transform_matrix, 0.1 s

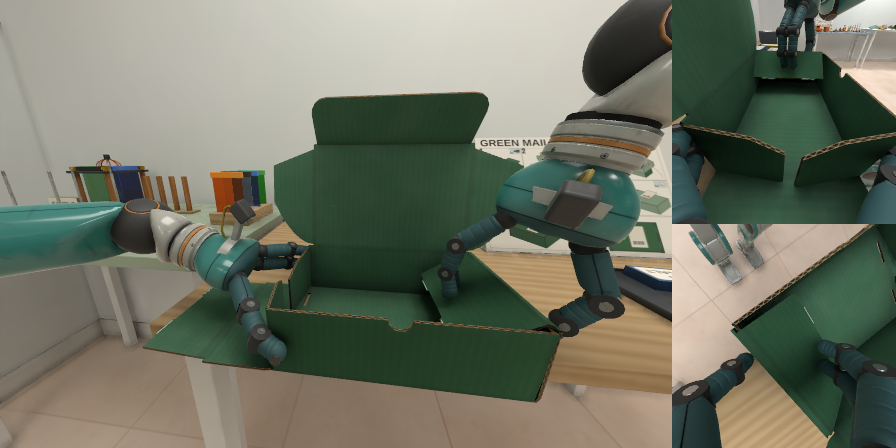R 416 -134 841, 5 25 -97, 53 82 23, 70, tips 0 -42 145, 12 44 147, -12 45 147. L 447 76 819, 1 -93 -36, -100 0 -4, 126, tips 0 97 129, 12 -90 136, -12 -85 139. Base. Head 7 16. Camera 192 11 987, 96 12 -27, 12 -99 0
right matrix: -0.849 0.526 0.049 0.416 0.521 0.818 0.246 -0.134 0.089 0.234 -0.968 0.841; gripper: 0.070; thumb: 0.000 -0.042 0.145; index: 0.012 0.044 0.147; middle: -0.012 0.045 0.147
left matrix: -0.034 -0.999 0.012 0.447 -0.359 0.001 -0.933 0.076 0.933 -0.036 -0.359 0.819; gripper: 0.126; thumb: 0.000 0.097 0.129; index: 0.012 -0.090 0.136; middle: -0.012 -0.085 0.139
base: 0.000 0.000 0.000
head: 0.120 0.275

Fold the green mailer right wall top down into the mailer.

right matrix: -0.866 0.500 0.021 0.418 0.497 0.853 0.157 -0.135 0.061 0.146 -0.987 0.837; gripper: 0.069; thumb: 0.000 -0.042 0.146; index: 0.012 0.045 0.147; middle: -0.012 0.043 0.146
left matrix: -0.034 -0.999 0.011 0.447 -0.360 0.002 -0.933 0.076 0.932 -0.036 -0.360 0.819; thumb: 0.000 0.091 0.134; index: 0.012 -0.083 0.140; middle: -0.012 -0.079 0.142
head: 0.117 0.273
